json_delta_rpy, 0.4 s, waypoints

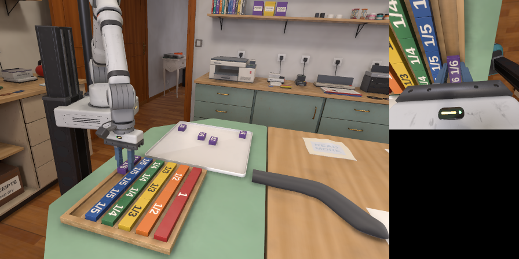R 305 -450 894, 0 1 -100, -97 22 1, 29. Base. Camera 547 -1098 1295, -4 93 -37, 100 6 6

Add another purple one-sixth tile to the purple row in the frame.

{"arm": {"position": {"x": 0.8, "y": 1.7, "z": -3.1}, "rotation": {"roll": -0.1, "pitch": 0.0, "yaw": 0.0}, "grip": 0.40}, "base": {"forward": 0.1, "left": 0.0, "turn_left": 0.0}}
